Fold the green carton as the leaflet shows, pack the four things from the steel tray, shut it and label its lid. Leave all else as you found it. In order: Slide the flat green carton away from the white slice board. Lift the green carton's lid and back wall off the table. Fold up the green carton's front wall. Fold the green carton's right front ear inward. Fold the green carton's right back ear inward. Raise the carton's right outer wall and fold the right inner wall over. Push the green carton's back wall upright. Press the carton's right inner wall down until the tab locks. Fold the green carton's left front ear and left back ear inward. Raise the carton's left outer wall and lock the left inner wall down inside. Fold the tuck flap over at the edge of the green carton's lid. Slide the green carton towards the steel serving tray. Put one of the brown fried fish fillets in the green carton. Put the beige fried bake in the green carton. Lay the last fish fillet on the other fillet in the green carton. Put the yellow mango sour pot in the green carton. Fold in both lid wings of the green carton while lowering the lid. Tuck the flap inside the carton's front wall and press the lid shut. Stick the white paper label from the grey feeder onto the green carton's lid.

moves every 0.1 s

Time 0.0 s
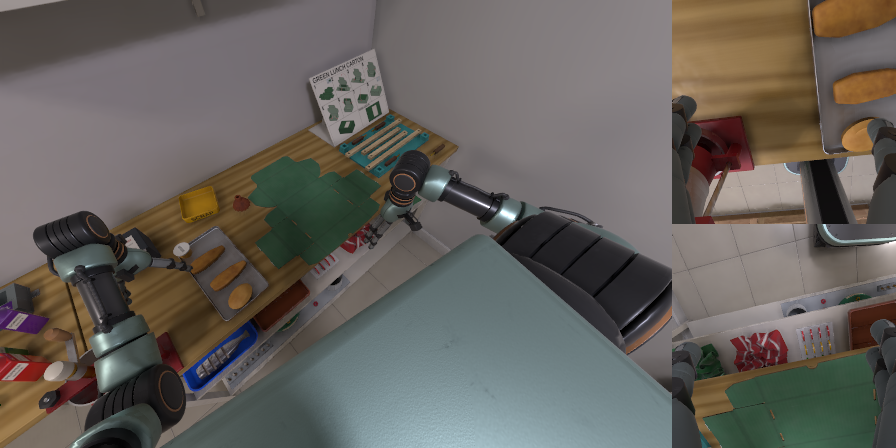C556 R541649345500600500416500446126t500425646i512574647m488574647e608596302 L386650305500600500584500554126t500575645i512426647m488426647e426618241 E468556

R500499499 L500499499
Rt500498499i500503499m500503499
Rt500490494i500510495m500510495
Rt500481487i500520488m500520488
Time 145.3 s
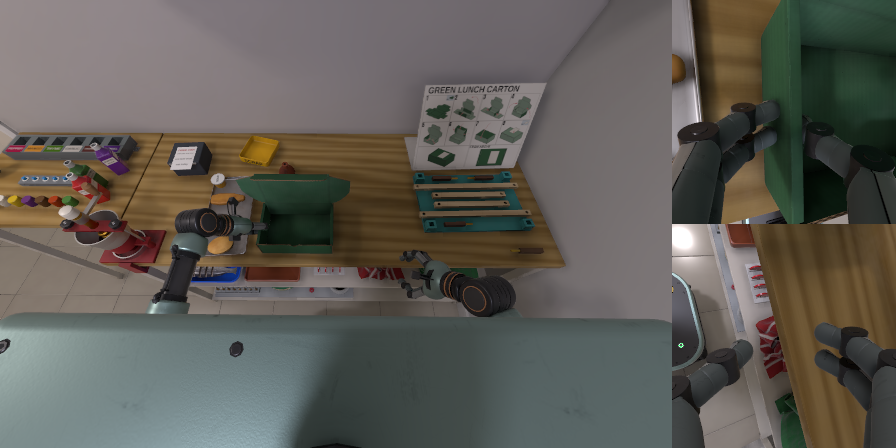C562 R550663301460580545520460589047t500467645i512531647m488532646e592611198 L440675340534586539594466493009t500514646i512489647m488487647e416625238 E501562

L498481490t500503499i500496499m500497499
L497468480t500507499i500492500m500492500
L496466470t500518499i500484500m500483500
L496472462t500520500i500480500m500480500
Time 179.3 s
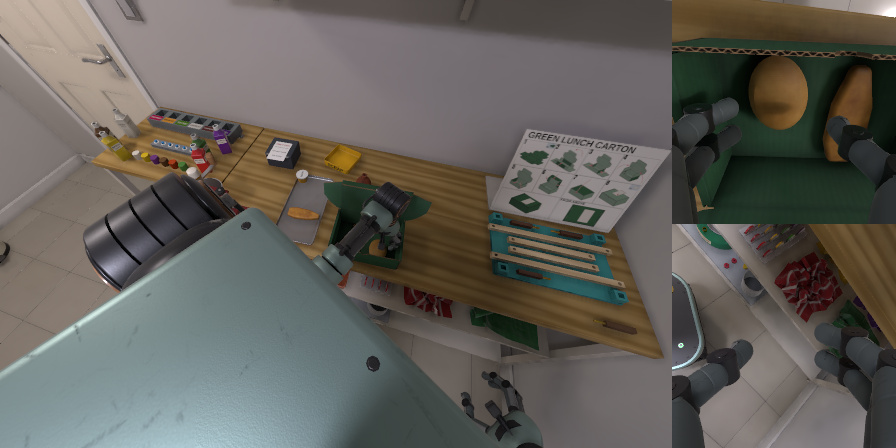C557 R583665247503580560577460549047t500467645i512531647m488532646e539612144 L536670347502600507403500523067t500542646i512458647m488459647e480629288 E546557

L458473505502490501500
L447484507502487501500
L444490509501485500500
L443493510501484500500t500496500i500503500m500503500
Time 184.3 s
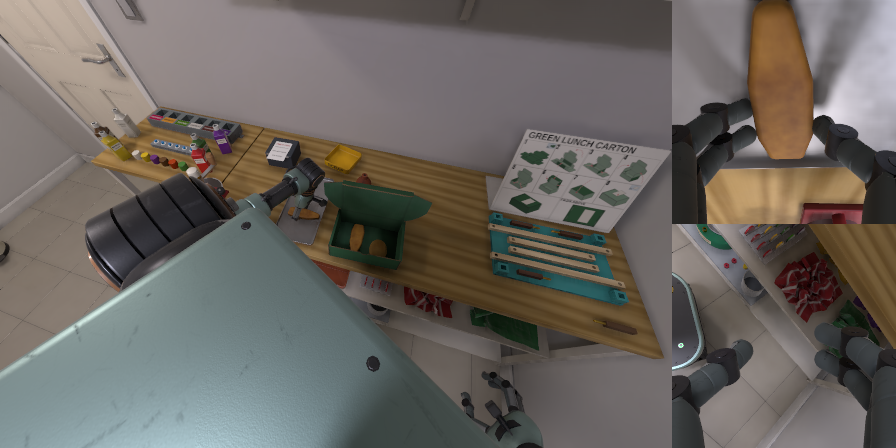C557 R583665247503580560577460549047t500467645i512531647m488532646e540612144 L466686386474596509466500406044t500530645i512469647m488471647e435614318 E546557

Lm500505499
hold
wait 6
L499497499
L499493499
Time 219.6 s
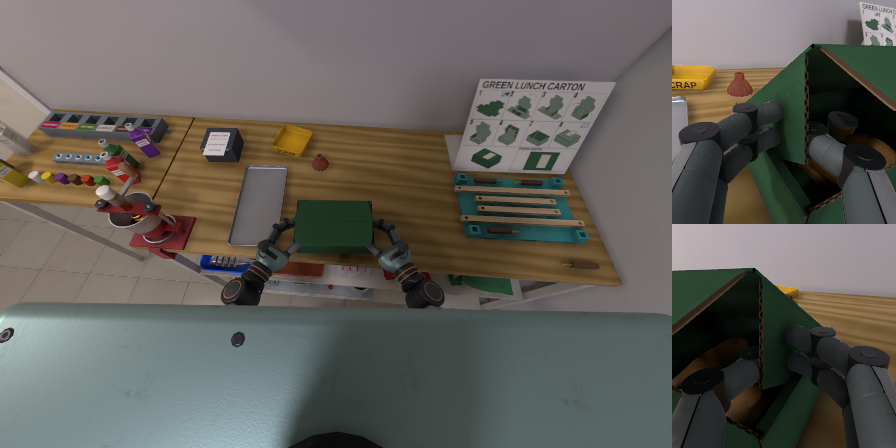C563 R528656329451507587587504549000t500491646i512509645m488509645e555621205 L472656329549507587587497451000t500509646i512492645m488491646e443621205 E501563

hold
Lt500484492i500509497m500509496
L499505500t500493497i500504499m500504498
L499504500t500501500i500499500m500499500
L499502501t500502500i500498500m500498500
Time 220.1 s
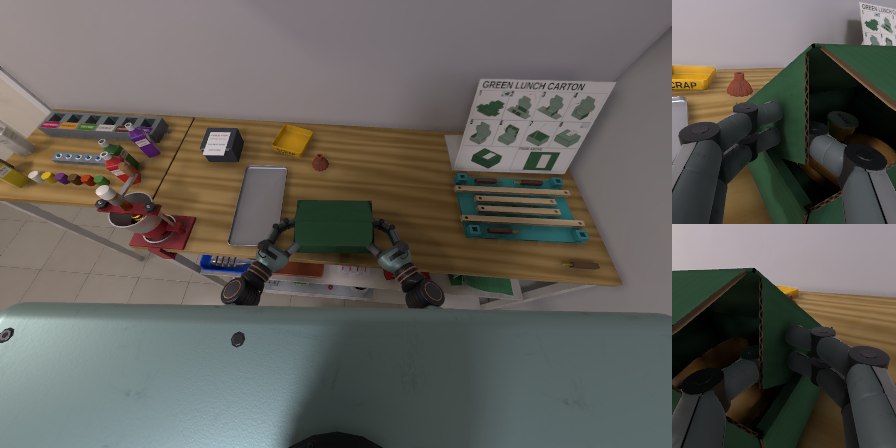C563 R528656329451507587587504549001t500492646i512509645m488510646e555621205 L472656329549508587587497451002t500510646i512492645m488490646e443621205 E501563

L499500501t500502499i500496500m500497500
L500498501t500503499i500495500m500496500
L500497500t500510499i500490501m500490500
L500497492t500518499i500484501m500485500
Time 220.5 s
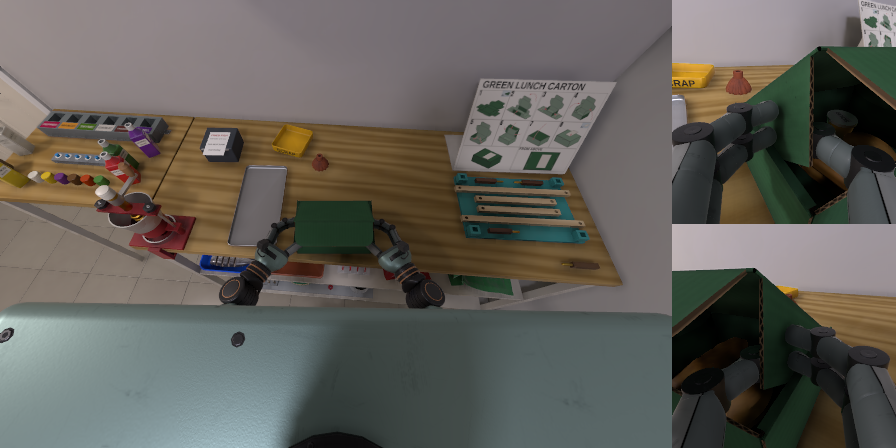C563 R528656329451507587587504549000t500492646i512509645m488510646e555621205 L472655328550509586587496450012t500515646i512486645m488486646e443620205 E501563

L500498480t500515499i500488501m500488500
L498499473t500508500
Rt500518491i500488496 L494500472t500501500
L482500478i500499500
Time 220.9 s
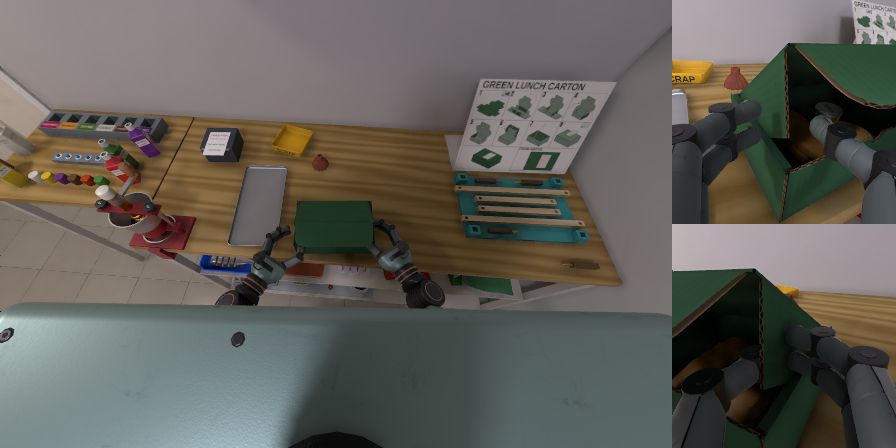C563 R528656329451508587587504549000t500492646i512509645m488510646e555621205 L471655318550510586587496450038t500529645i512475646m488474646e441616196 E501563

L468500487
L459500493t500499500
L456500495t500501500i500497500m500498500
L467491495499505502500t500510500i500489500m500489500
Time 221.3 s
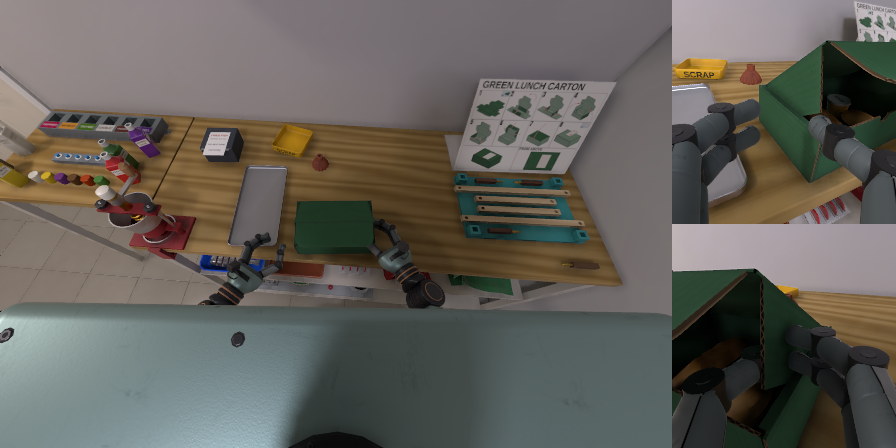C563 R528656329451508587587504549000t500492645i512509645m488510646e555621205 L456655314551510586586496450037t500528645i512474646m488474646e420610195 E501563

L486478494498511506500t500517500i500482500m500482500
L497469494497515508500
Ri500489497m500493497 L501467495496516509500
L506471498496516509500
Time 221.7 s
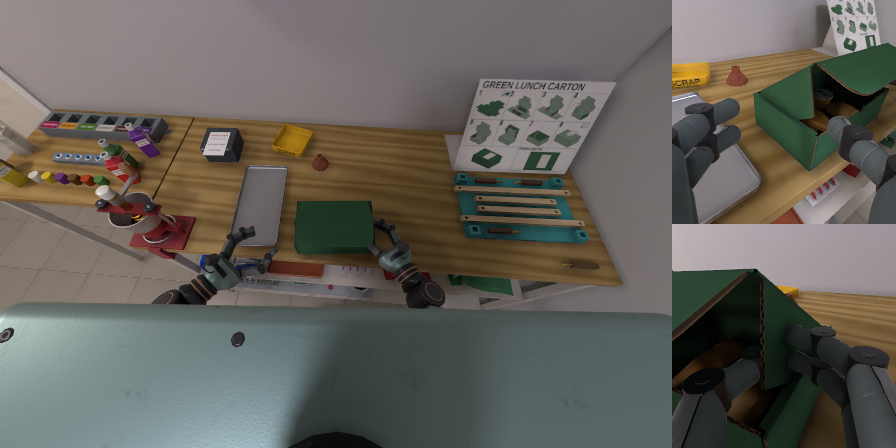C563 R528656329451508587587504549000t500492646i512509646m488510646e555621205 L452644310565519574575502434069t500544645i512458647m488457646e394597200 E501563

L511476502496516508500m500499500
L514483506497515507500
L516489508497513506500
L517493510497511506500
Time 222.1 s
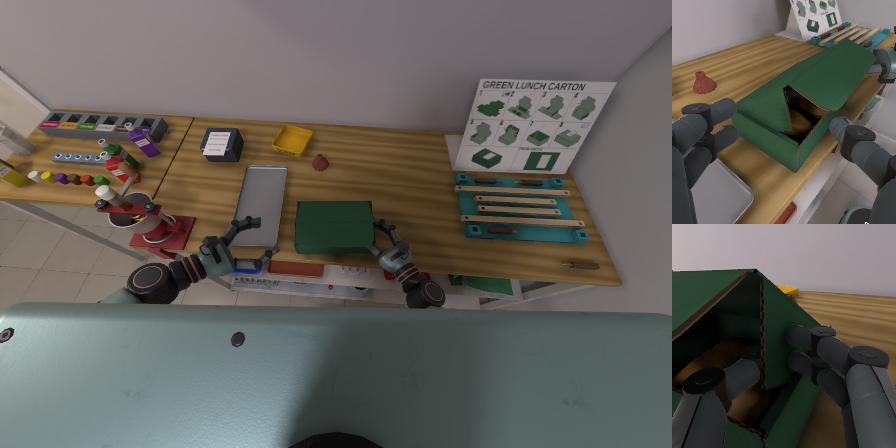C563 R528656328451508587587504549000t500492646i512509646m488510646e556621205 L458637311576530557558506419072t500545645i512456646m488456646e381590212 E501563

L521494512497512506500
L525494515496514508500
L528495518496516509500
L528495519495516510500
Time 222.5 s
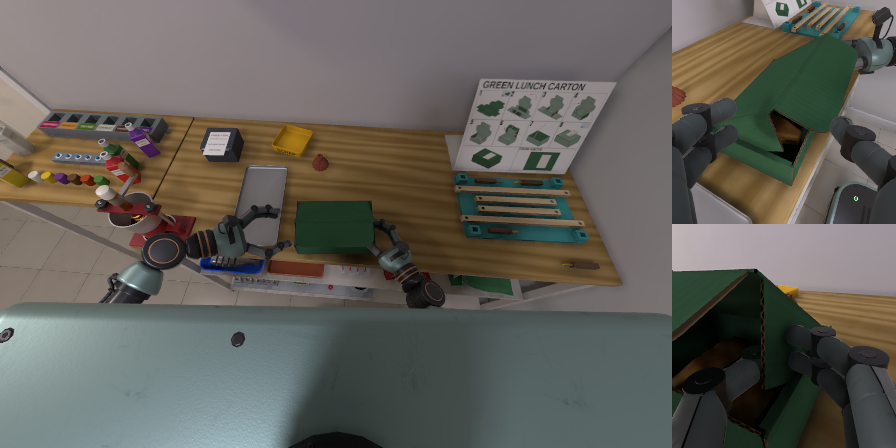C563 R528656329451508587587504549000t500492646i512509646m488510646e556621205 L468634317582541540541507409072t500545645i512456646m488456646e393608219 E501563

L529495518495517510500
L529496516495517510500
L531498513496517509500
L532500510496517509500
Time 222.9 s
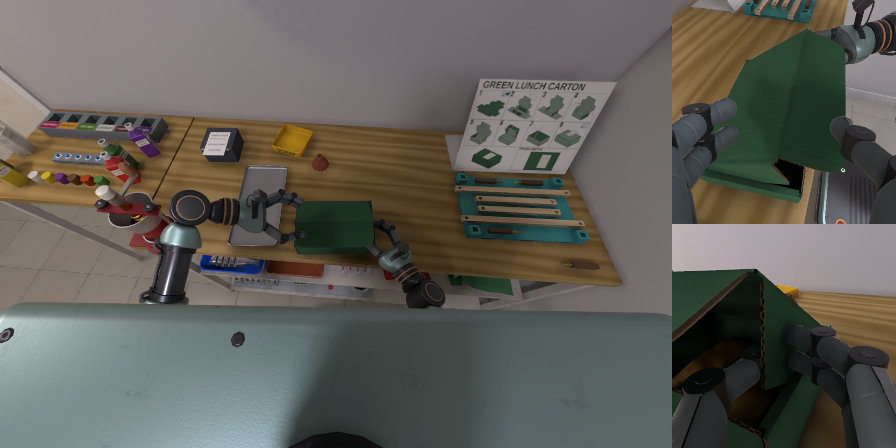C563 R528656328451508587587504549000t500492646i512509646m488510646e555621205 L480633323583553517517505402072t500545645i512456646m488456646e421626239 E501563

L532502506495517509500
Rt500517491i500490497 L532504503495517509500
R500504500t500508496i500495499m500497499 L525506501497513507500
R500503500t500499500i500500501m500501500 L512509501499506504500
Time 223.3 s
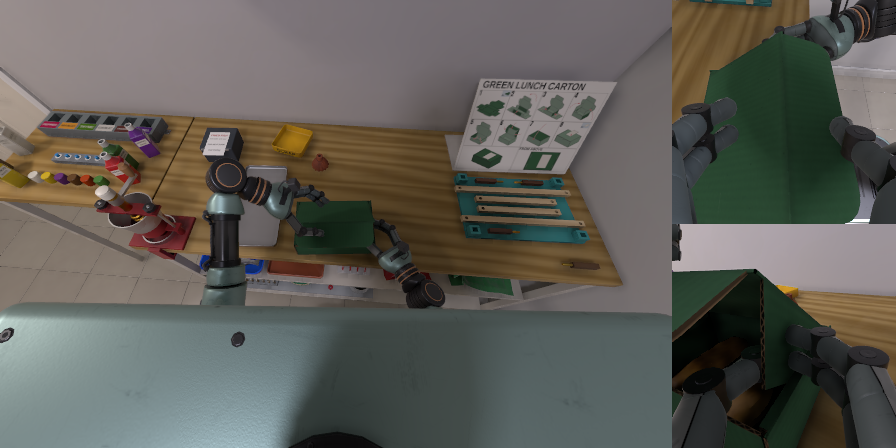C563 R528656328451508587587504549000t500492646i512509646m488510646e555621204 L492635324577563495494500400072t500545645i512456646m488456646e447628254 E501563

R499501499t500498500i500502500m500502500 L502511502
R499500499t500498500i500504500m500503500 L498512503
R499498499t500497499i500505500m500504500 L498508502
R499497500t500489499i500511501m500509500 L499504501
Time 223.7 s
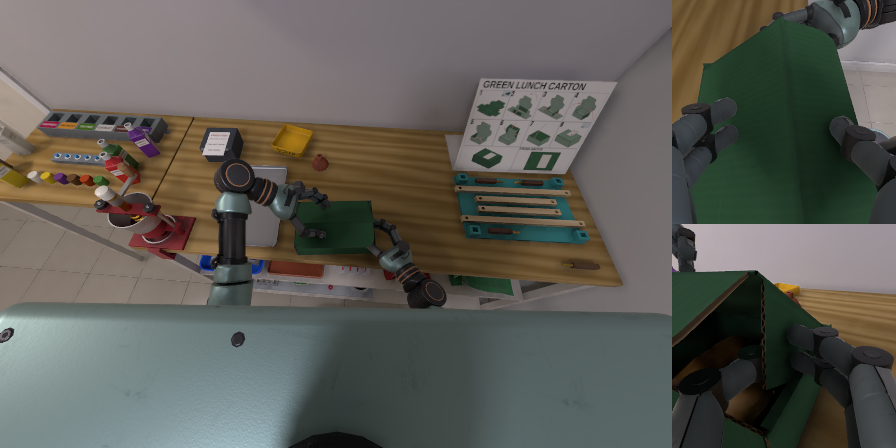C563 R528656328450509586587504550006t500489646i512511645m488513646e556620204 L493639325577564494493499400072t500545645i512456646m488456646e449628254 E501563

R500497492t500483500i500519501m500515501 L500500500500500500500
R500498480t500486500i500514501m500511501
R502499471i500507500
R505498471i500501500m500502500 L500499498
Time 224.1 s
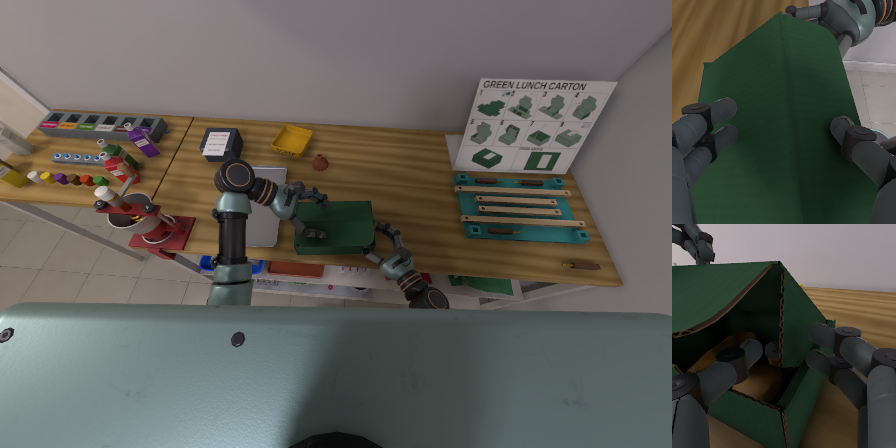C563 R528655321450510586587504550035t500474645i512527647m488525647e556617198 L493639326577564494493499400072t500545645i512456646m488456646e449628254 E501563

R516499476
R530499485
R541500491
R545500494t500501500m500499500
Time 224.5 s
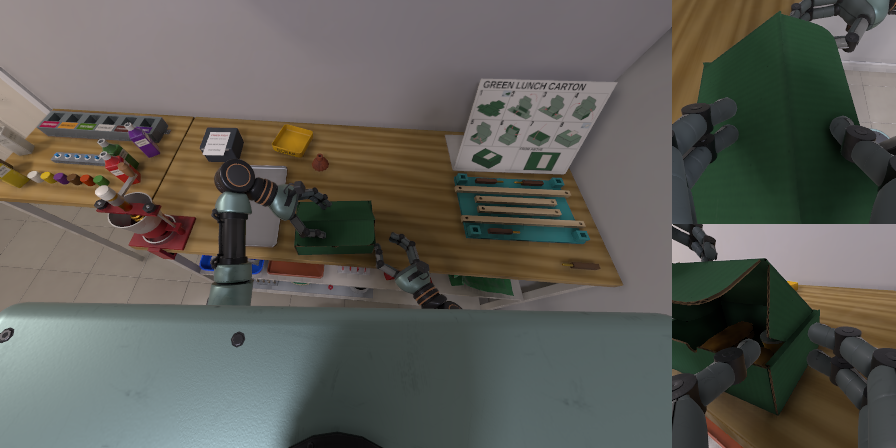C563 R539655314450510586586504550036t500473645i512526646m488526647e571614193 L493639326577564494493499400072t500545645i512456646m488456646e449628254 E501563

R534499502497499501500t500505500i500495500m500495500
R517497514490498503500
R505495523486497504500t500505500i500495500m500495500
R503495525485497504500t500505500i500495500m500495500
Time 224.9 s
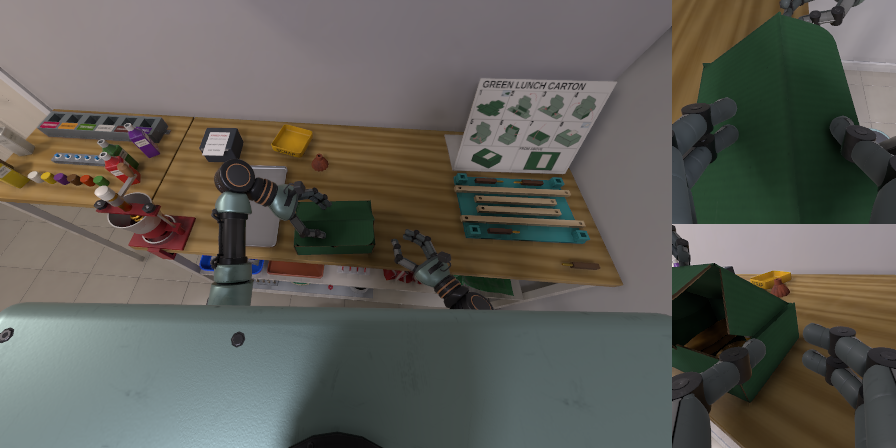C563 R548654319446518582584513552027t500477645i512522646m488521647e586613198 L492639326577564494493499400072t500545645i512456646m488456646e448628254 E501563

R504496526485496504500t500505500i500495500m500495500
R505496527484496504500t500505500i500495500m500495500
R505496528483496505500t500505500i500495500m500495500
R505496528482496505500t500505500i500495500m500495500
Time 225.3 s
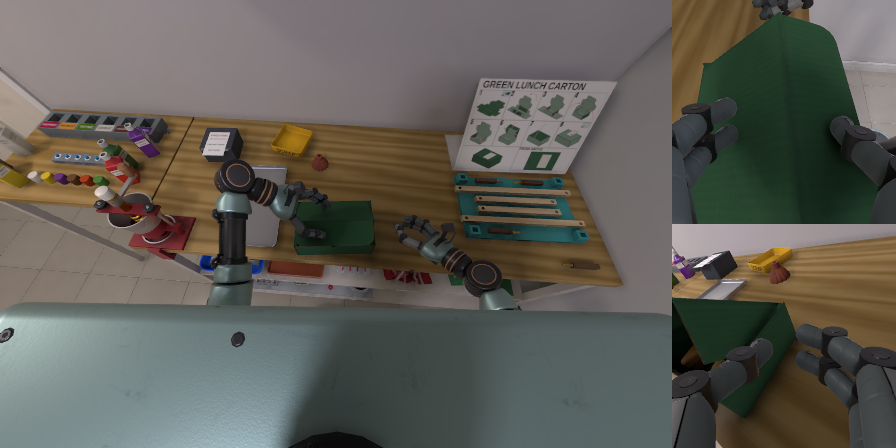C563 R550653330440532573580530553016t500483645i512517646m488516647e594616211 L493639326577564494493499400072t500545645i512456646m488456646e448628254 E501563

R504496527482496505500t500505500i500495500m500495500
R504496528482496504500t500505500i500495500m500494500
R503497528482496504500t500505500i500495500m500494500
R501498527482496505500t500505500i500495500m500494500
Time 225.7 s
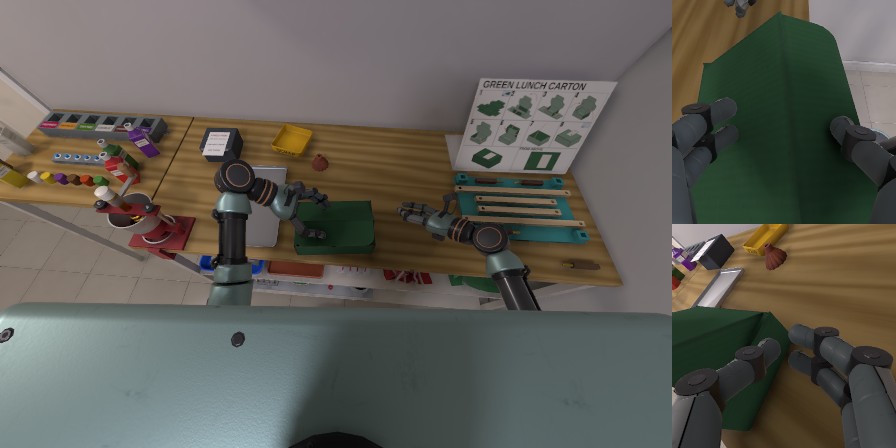C563 R552652342433546559574548547004t500489645i512511647m488510647e597620228 L493639325577564494493499400072t500545645i512456646m488456646e448628254 E501563

R498499526483496505500t500505500i500495500m500494500
R495500525483496504500t500504500i500495500
R491502525483496504500t500502499i500498499m500498499
R488504524483496504500t500507497i500495498m500494497
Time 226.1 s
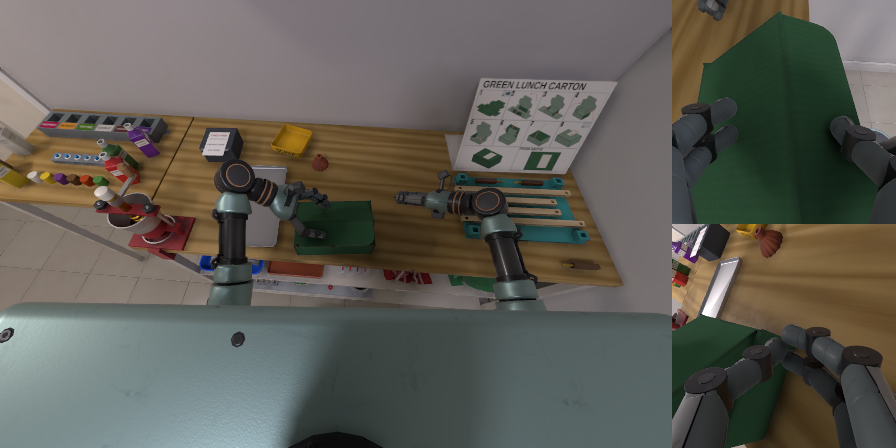C563 R550653353427554542568563537000t500494645i512506647m488505647e592623249 L493639325577564494493499400072t500545645i512456646m488456646e448628254 E501563

R486505523483496505500t500512494i500491496m500490495
R485506523482495505500t500515492i500489495m500487494
R484507522483495504500t500507497i500494498m500493497
R481507522483496504500t500500501i500500501m500499500
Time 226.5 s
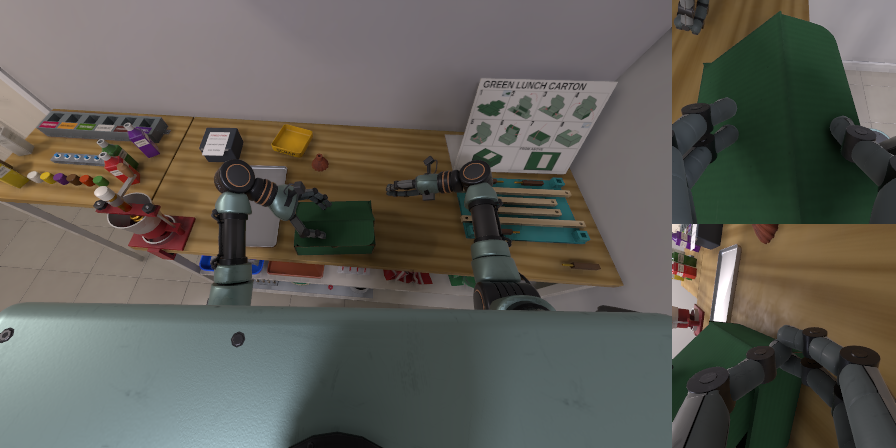C563 R543656362420556522560576524000t500497644i512503645m488502646e582620270 L493639325577564494493499400072t500545645i512456646m488456646e449628253 E501563

R476507519483496504500
R467508514484496504500t500500499
R458510508486496503500t500501499m500499499
R451511501488497502500
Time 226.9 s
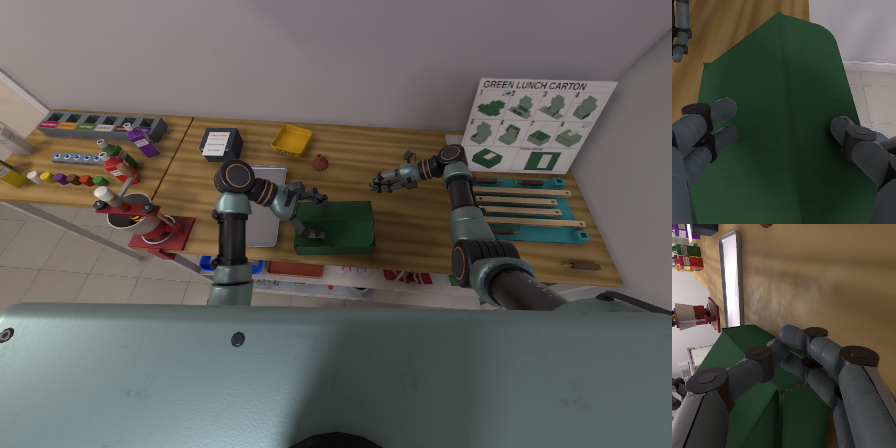C563 R530660368416554504555583509000t500495645i512505647m488503646e572612288 L493639325577564494493499400072t500545645i512456646m488456646e449628253 E501563

R449510496490498502500t500502499i500498499
R448510493492498502500t500503499m500498499
R448509493493498502500
R449509493493500501500
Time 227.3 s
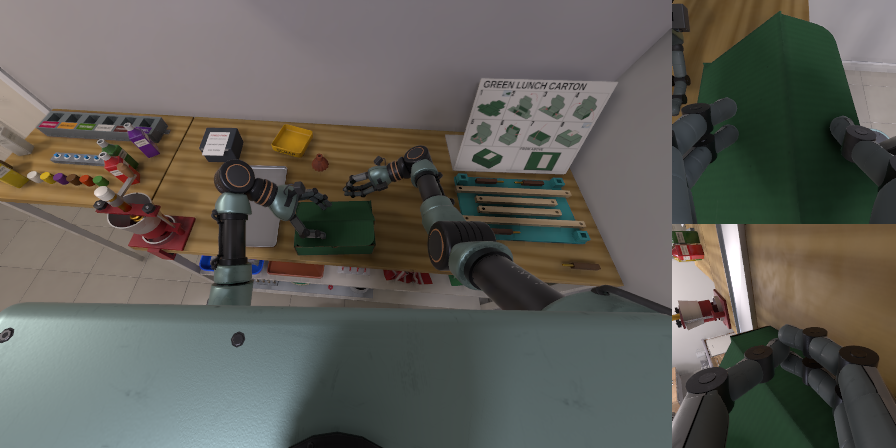C563 R508665366415552494552586499000t500496645i512504646m488504646e560607294 L493639325577564494493499400072t500545645i512456646m488456646e449628253 E501563

R453508493494501500500
R471505495
R490501497
hold
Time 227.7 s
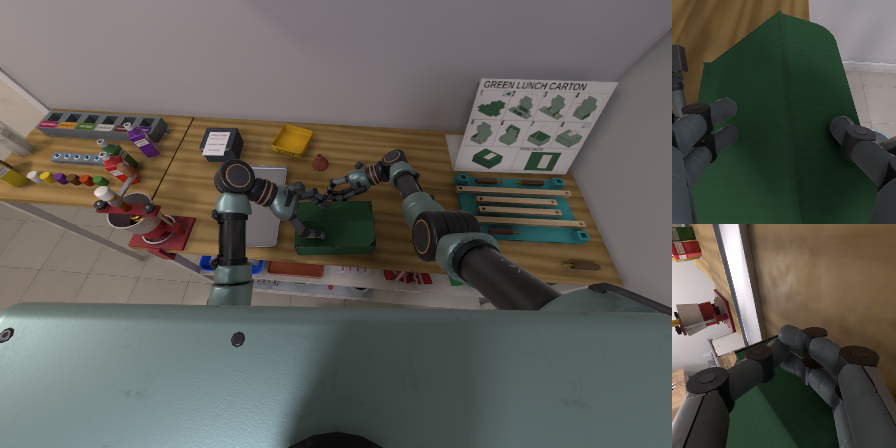C563 R496667364415551492552585494000t500496645i512504646m488504646e554604297 L493639325577564494493499400072t500545645i512456646m488456646e449628253 E501563

hold
hold
hold
hold
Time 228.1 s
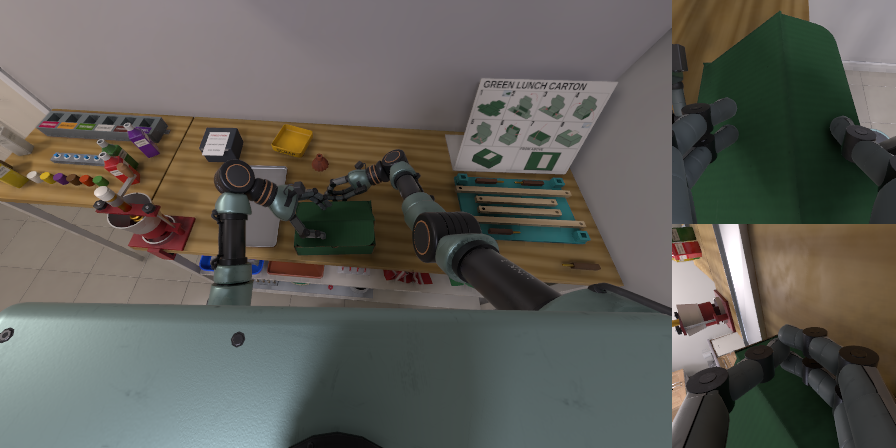C563 R496667364415551492552585494000t500496645i512504646m488504646e553604297 L493639325577564494493499400072t500545645i512456646m488456646e449628253 E501563

hold
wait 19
Lt500499501
hold
hold
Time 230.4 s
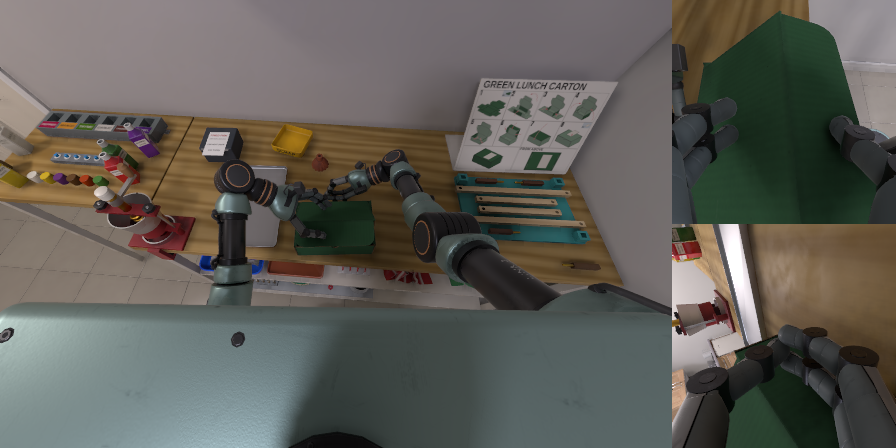C563 R496667364415551492552585494000t500496645i512504646m488504646e553604297 L493639325577564494493499400072t500545646i512456646m488456646e449628253 E501563

hold
hold
Lt500500499
hold
hold
hold
hold
hold
hold
hold
hold
Lt500501500
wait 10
Lt500500501
hold
hold
hold
Lt500500499
hold
hold
R499498495500499500500 L500502496502499500500
R498498492499497501500 L500504493504498500500
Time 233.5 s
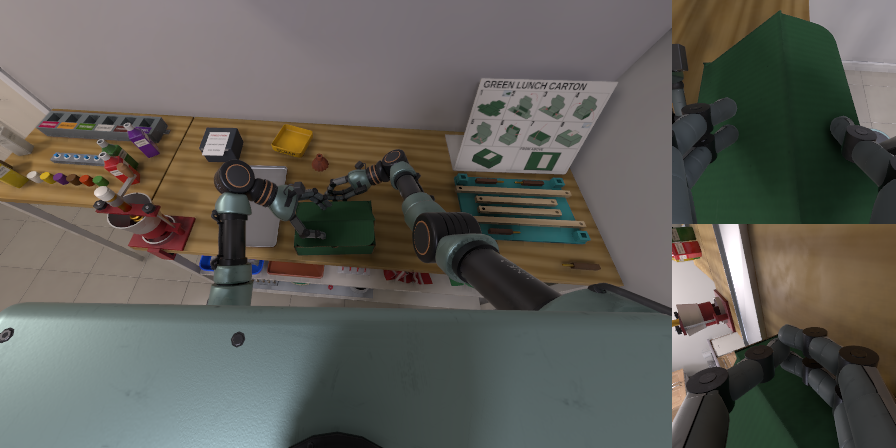C563 R496667364415551492552585495000t500496645i512504646m488504646e553605296 L493640325577564495494500400072t500545645i512456646m488456646e449628252 E501563

R498499490499496501500 L501505491505498500500
R498498491499496501500 L501505492506498500500
R499499493 L501507495508499500500
L500507497510500500500
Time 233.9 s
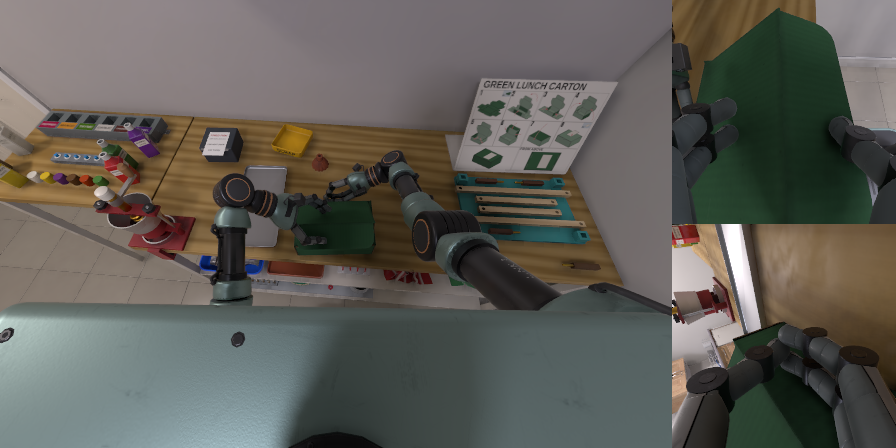C563 R495667361414550487551586496000t500496645i512504646m488504646e553604297 L493642322577564503496509400071t500544645i512456646m488456646e450629245 E501563

L500507498511500500500
L500507499512500501500
L501508500512500501500t500502500
L501509502512500500500
